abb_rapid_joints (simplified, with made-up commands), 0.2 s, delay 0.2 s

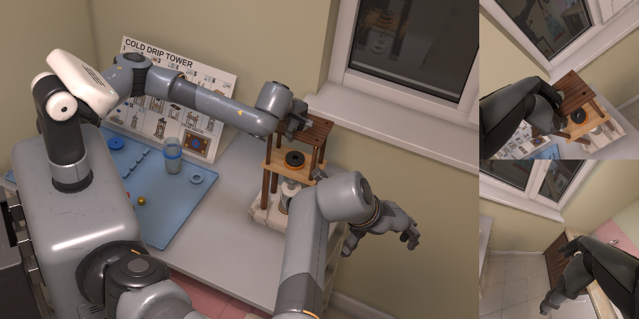R joints 79 94 -65 133 75 -69 64, 542 -224 1338, 0 0 -100, 100 0 0, 96, tips 17 -13 122, 29 106 123, 6 107 125, -18 107 121. L joints 48 58 -54 105 33 -90 93, 635 256 1158, 3 1 -100, -77 -64 -3, 20, tips 17 -29 123, 25 -65 124, 6 -66 124, -14 -43 57. Torso joints 867. Base. Camera -14 -780 2315, 30 62 -72, 91 -40 3
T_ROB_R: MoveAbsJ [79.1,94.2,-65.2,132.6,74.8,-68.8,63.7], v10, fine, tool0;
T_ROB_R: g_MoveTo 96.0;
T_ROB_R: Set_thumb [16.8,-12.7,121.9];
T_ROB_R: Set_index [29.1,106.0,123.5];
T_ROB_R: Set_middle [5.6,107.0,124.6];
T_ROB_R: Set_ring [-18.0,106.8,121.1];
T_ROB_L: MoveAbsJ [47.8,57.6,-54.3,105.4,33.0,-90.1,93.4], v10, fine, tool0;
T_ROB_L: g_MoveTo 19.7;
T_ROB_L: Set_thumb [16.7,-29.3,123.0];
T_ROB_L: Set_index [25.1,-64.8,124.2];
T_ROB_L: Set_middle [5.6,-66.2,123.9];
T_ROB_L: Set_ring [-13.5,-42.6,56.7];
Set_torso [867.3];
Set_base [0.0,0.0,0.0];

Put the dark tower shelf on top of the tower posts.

T_ROB_R: MoveAbsJ [79.2,94.2,-65.2,132.6,74.8,-68.9,63.7], v10, fine, tool0;
T_ROB_L: MoveAbsJ [47.1,57.2,-54.9,105.0,32.0,-89.3,94.0], v30, fine, tool0;
T_ROB_L: g_MoveTo 5.2;
T_ROB_L: Set_thumb [19.6,-52.0,115.1];
T_ROB_L: Set_index [24.2,-53.1,120.4];
T_ROB_L: Set_middle [5.6,-55.6,119.5];
T_ROB_L: Set_ring [-13.4,-42.6,56.6];
Set_base [0.1,0.1,0.0];
